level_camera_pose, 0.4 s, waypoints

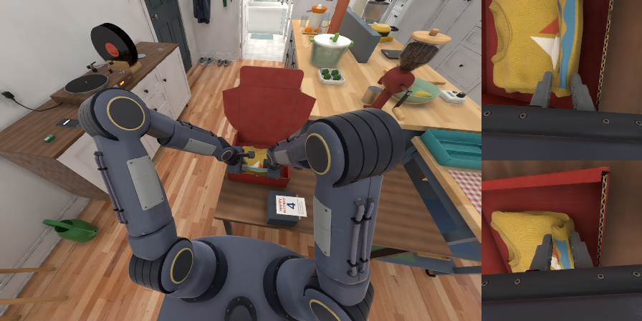R 143 626 420, 5 94 35, -15 35 -92, 25. L 18 623 439, 39 88 28, -15 36 -92, 26. Base. Camera 688, 0 80 61, 100 0 0
R536656355505594535485535408025 L504656360539588528485536408026 B500500500

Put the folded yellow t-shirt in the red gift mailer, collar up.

R536634355503598517485517403025 L504634360537592511485518403026
